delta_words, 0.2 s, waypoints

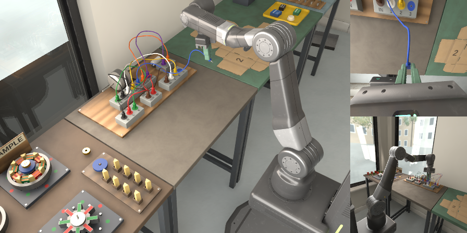R 117 828 1192, 14 99 0, 43 -7 90, 11. Base. Camera 1839, -2 71 71, 100 3 0

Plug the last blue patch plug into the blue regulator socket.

R left 17 up 8 away 14 tipaway 4 cw 2 tipleft 8 close 11
